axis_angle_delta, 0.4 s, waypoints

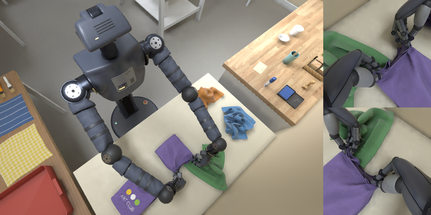R 644 -63 846, -55 28 -79, 81 43 -41, 0, tips 8 49 122, 22 48 125, 4 67 125, -12 48 120, -27 54 109. L 644 73 845, -54 -27 -79, -81 43 40, 0, tips 16 -46 123, 23 -61 126, 5 -60 125, -12 -51 120, -27 -56 109. Base. Camera 573 -140 1839, -29 26 -92, 63 78 2

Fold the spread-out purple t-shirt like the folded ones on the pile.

right position: 0.0 -0.1 0.0; gripper: 1.3; thumb: 0.7 -2.1 0.2; index: -0.1 1.9 0.0; middle: 0.0 0.3 0.0; ring: -0.1 1.9 0.2; little: -0.1 1.4 0.0
left position: 0.0 0.1 0.0; rotation: 0.21 0.94 -0.26 0.1; gripper: 1.5; thumb: -0.1 1.9 0.1; index: -0.2 -0.7 0.0; middle: -0.1 -0.9 0.0; ring: 0.0 -1.4 0.1; little: 0.0 -1.1 0.1
base: 0.0 0.0 0.0
